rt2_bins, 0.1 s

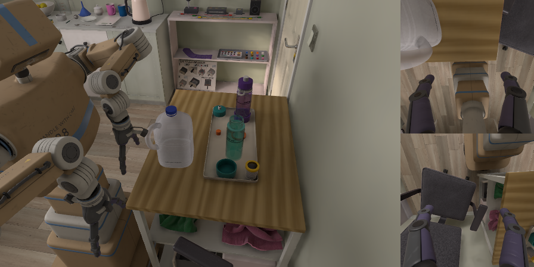R 330 -270 161, 4 3 -100, 11 99 3, 126, tips 0 -74 146, 0 74 147. L 284 16 151, 0 0 -100, 0 -100 0, 126, tips 0 75 146, 0 -74 147. Base. Camera 658 -609 847, -13 74 -66, 99 15 -3

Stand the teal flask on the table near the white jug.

0 128 128 120 128 128 128 0 128 128 128 128 128 128 128 128 120 128 128 128 0 128 128 128 128 128 128 128 128 128
